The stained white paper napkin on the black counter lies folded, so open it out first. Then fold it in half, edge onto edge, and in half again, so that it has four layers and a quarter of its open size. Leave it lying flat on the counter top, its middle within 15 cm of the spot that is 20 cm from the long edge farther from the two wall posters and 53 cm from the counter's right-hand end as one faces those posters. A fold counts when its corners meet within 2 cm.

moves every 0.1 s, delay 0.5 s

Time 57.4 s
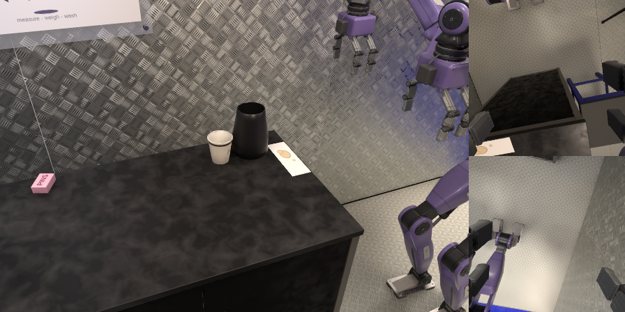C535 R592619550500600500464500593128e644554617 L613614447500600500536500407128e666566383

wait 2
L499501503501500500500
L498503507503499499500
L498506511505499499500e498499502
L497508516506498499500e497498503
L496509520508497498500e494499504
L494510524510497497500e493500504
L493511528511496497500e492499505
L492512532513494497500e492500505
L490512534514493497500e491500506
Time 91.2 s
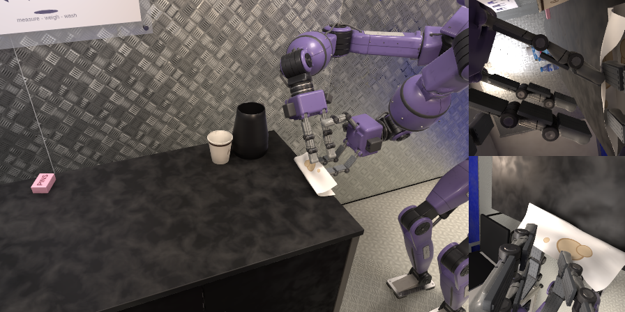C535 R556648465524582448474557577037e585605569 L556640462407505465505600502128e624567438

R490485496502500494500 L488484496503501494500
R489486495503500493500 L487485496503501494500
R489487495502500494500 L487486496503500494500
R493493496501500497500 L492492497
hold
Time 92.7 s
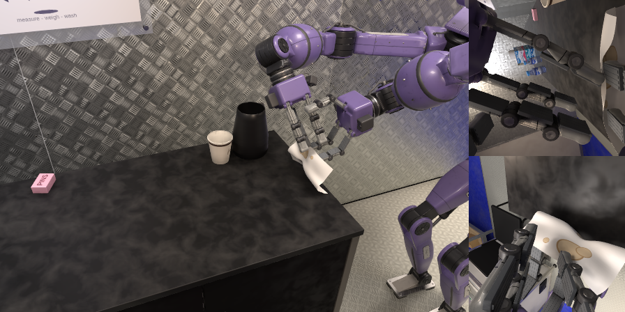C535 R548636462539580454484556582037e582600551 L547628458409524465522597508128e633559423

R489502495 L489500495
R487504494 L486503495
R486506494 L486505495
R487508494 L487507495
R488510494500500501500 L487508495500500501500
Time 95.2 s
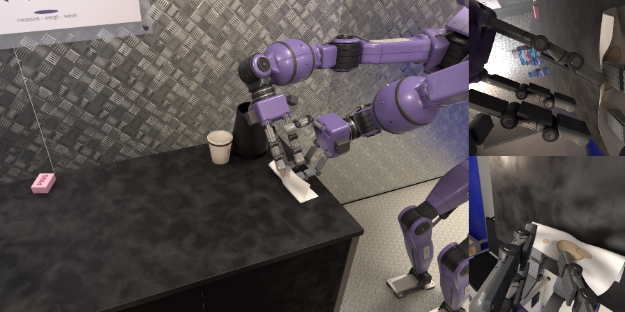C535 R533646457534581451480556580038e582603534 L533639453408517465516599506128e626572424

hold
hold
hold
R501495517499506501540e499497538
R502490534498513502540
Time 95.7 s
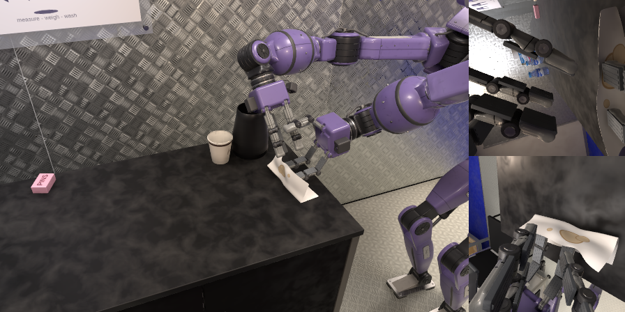C535 R533640461533581451480557580038e582600537 L533639453408517465516599506128e626572424

R503486547497516502540
R505485548496517502540 L501499501
R507497543496518502540 L500500499
R510516535497517502540
R512530529497515501540e524502553
R512532527497514501540
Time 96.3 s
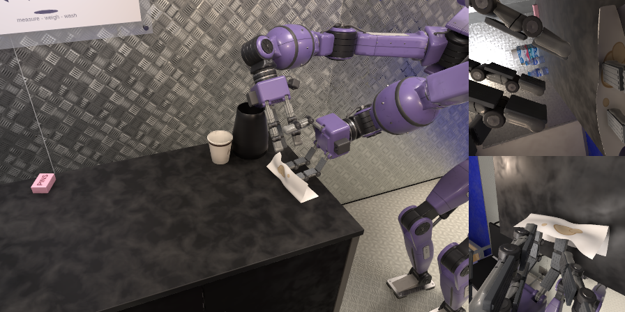C535 R533638468527581448487557581038e582599552 L533639452408517465516599506128e626572424

R513532528498514502540
R513531528498515502535
R510531517498511501500 L501500500
R505529500
R502529488
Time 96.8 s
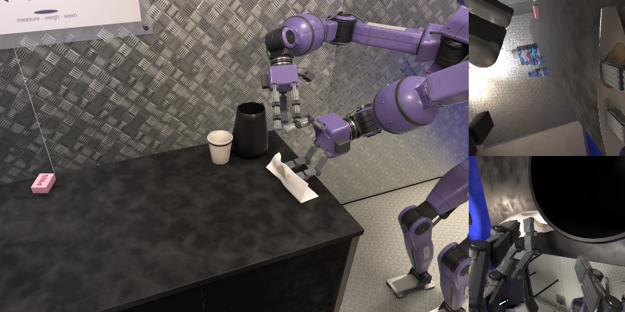C535 R537641489505578437510562578078e592600588 L533639453408517465516599506128e626572424

R501529485
R501528486500500500500
R502528487
R503523482e492510488 L500500500
R504515475e489507483
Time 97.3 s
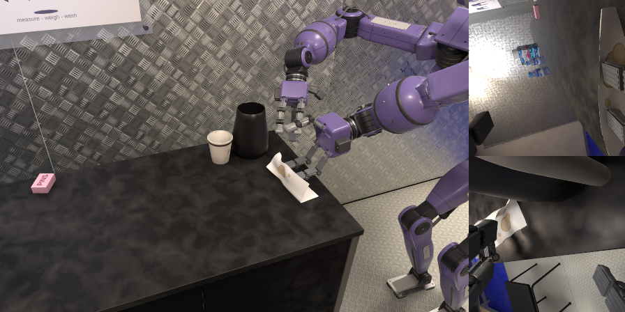C535 R543658498489575435524565572120e602600603 L533639453408517465516599506128e626572424

R503508477
R502506488
R501504497
hold
hold
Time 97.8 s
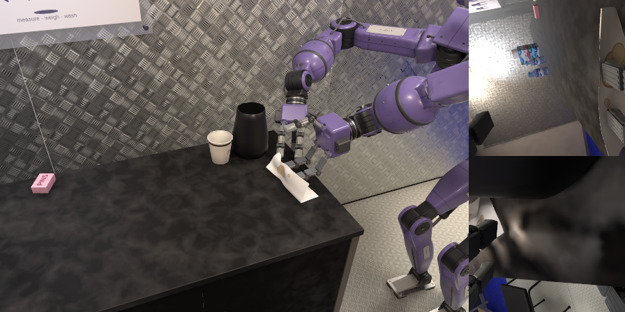C535 R544673490490575435524565572120e597608597 L533639453408517465516599506128e626572424

hold
hold
hold
hold
L494501498500500499500
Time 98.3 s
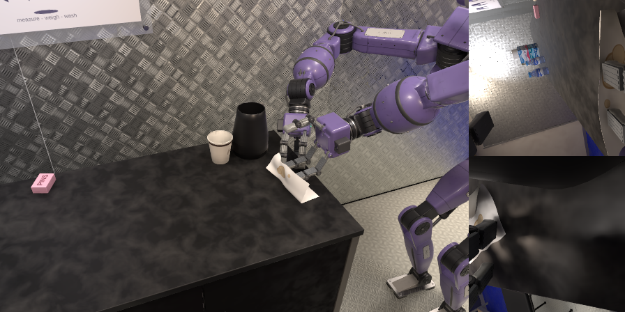C535 R545675484489575435524566572121e595610593 L533639453408517465516599506128e626572424

L489501496501500498500
L489501496501500498500
L492501497
L493501497500500499500
L493501497
L493501498501500499500
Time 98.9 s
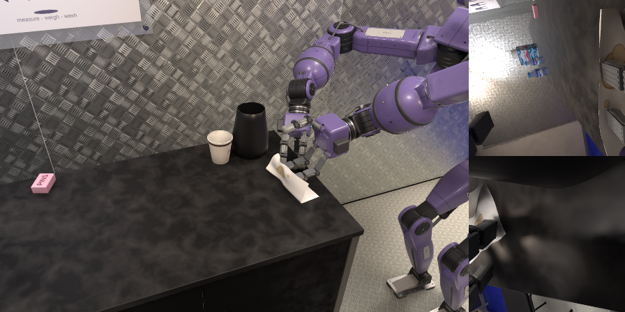C535 R545675484489575435524566572121e595610593 L531639452408518465517598506128e626572424

L493502498501500498500
L493502498
L493502498500501499500
L494503498
L494502496500500499500
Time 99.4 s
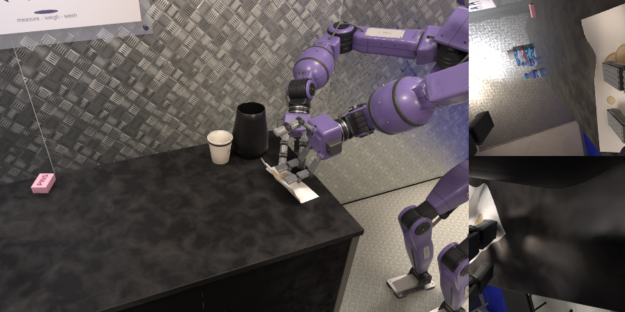C535 R545675484489575435523566572121e595610593 L527640450409520465519598507128e626573424

L494503497501500499500
L494503498501500499500
L496502499
hold
hold
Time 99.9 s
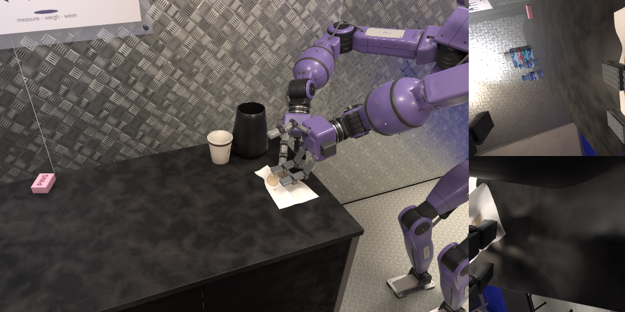C535 R545675484489575435523566572121e595610593 L523641449409523465521597508128e626574424

hold
L503501503501503497500
L505502507502506494500
L506502509502507493500
L506503509502507493500
L505504509502507493500
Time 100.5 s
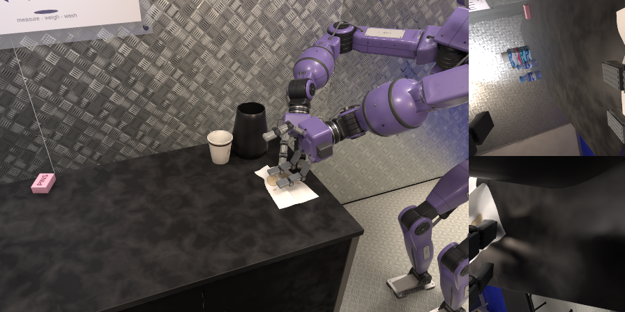C535 R545675484489575435523566572121e595610593 L521642449409524466522597509128e625575424

L503507508502507493500
L503508508501507493500
L502508508501506494500
L499509506501505496500
L495510503501503497500
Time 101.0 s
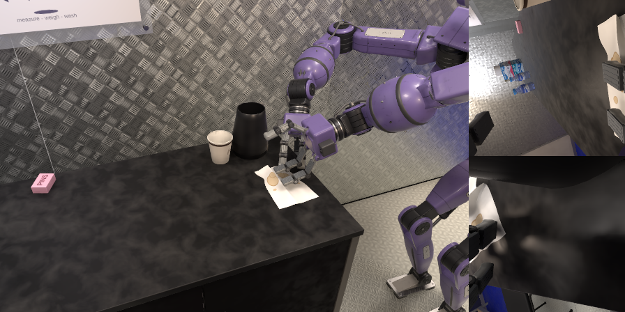C535 R545675484489575435523566572121e595610593 L524643452409533475532594509128e628571421

L490508500501501497500
L486505500500498497500
L486502499500495499500
L488501498500492500500
L489501496500491500500
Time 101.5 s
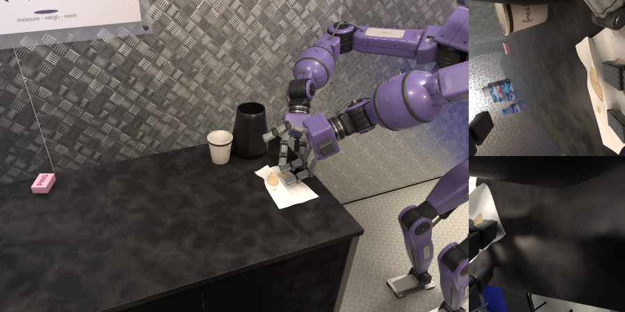C535 R545675484489575435523566572121e595610593 L525647456411544486543590507128e630569419

L490501497500491500500
L491501496500490500500
L492500496500491500500
L495500498500495500500
hold
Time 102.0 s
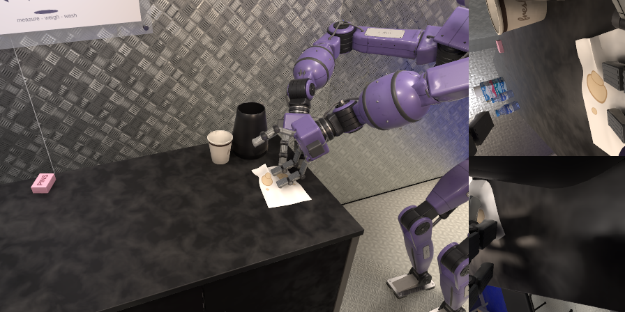C535 R545675484489575435523566572121e595610593 L519649456414547481546588510128e626571425

hold
hold
hold
L500496499499500501500
R500501501 L501492499499500502500
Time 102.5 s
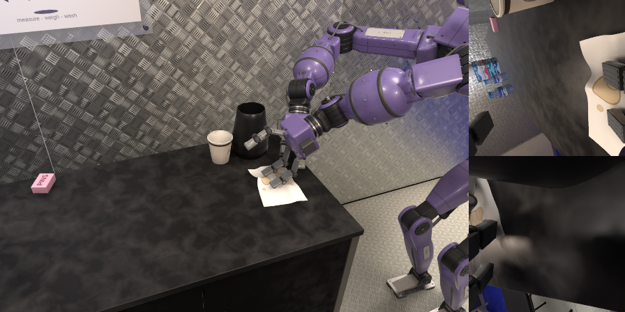C535 R545675484489575435523566572121e595610593 L514650454417547469544588517128e623574433

R500497503 L504488496499502504500
R499493507 L507487492498504506500e507489489
R497486516 L508489488497504507500e508492485
R495481526 L508493489497504507500e507498483
R495474527 L506497493499503505500e504501488
R497469521
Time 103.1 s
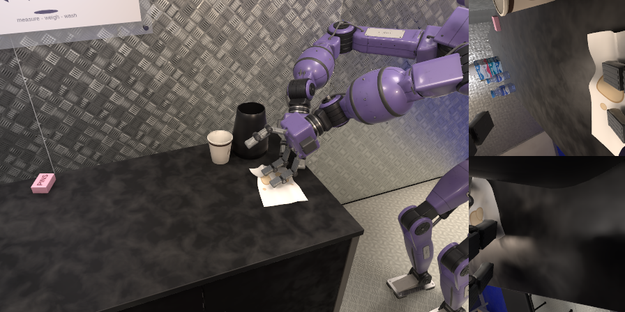C535 R545675484489575435523566572121e595610593 L514648454417545468542589516128e623573432

R498465518 L500500499
R499467517
R499479510
hold
hold
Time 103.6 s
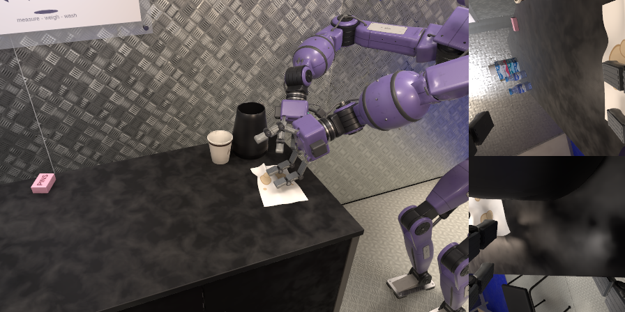C535 R543667493489575435524565572120e599604600 L518643449410535473533594510128e627570425

hold
R499489508500500500460 L506508503499500502500
R497479514500499500460 L512514505499500504500
R496479510501493501460 L510514504
R498485501502487502500 L504507501
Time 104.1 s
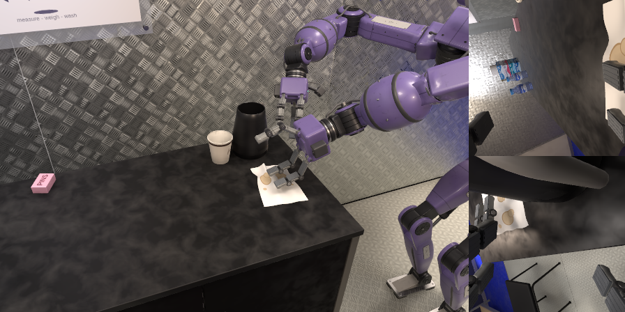C535 R542654500490576435524565572120e603599604 L518643449410534473533594510128e627570425

R498487497503484502460 L501505500
R499486497503484502460e488500485 L501505500
R499485498502484502460e488498484
R499486498502484502474
R498487497503484502500 L504501501500499500500
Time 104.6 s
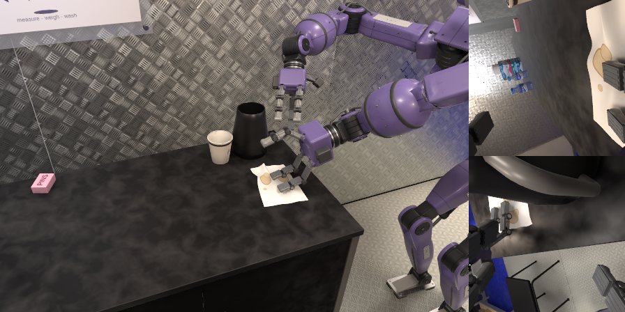C535 R541647504492576435520565573117e604597605 L522647450409531473529595509128e626573424

R498487497503484503500 L510501503
R499486498503484503500 L516500505500499500500
R499487498503485502500 L520500506500498500500
R499493498502491501500 L522500507500498500500
L522501507500498500500
